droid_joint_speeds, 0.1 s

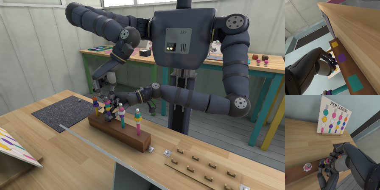R joints 107 31 -109 116 -110 98 -43, 505 -147 150, 6 6 -100, 62 -79 -1, 2, tips 15 37 124, 25 55 126, 6 53 124, -9 41 58, -21 40 53. L joints 40 14 -77 104 -18 -41 -19, 517 -143 65, 96 -12 -26, 12 99 0, 0, tips 14 -41 123, 23 -53 125, 6 -48 123, -10 -43 56, -22 -42 51. Torso joints 709. Base. Camera 885 204 407, -79 -41 -46, -45 89 -3

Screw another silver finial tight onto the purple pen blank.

[0.36, -0.59, -0.46, -0.88, 1.40, 0.09, 1.32, 1.00, 0.000, 0.000, 0.000, 0.000, 0.000, 0.000, 0.000, 0.000, 0.000, -0.009, 0.007, -0.004, 0.000, 0.000, 0.000, 0.05, -0.01, 0.00, 0.03, 0.06, -0.05, -0.02, 1.00, 0.000, 0.000, 0.000, 0.000, 0.000, 0.000, 0.000, 0.000, 0.000, 0.000, 0.000, 0.000, 0.000, 0.000, 0.000, -0.021, 0.000, 0.000, 0.00]
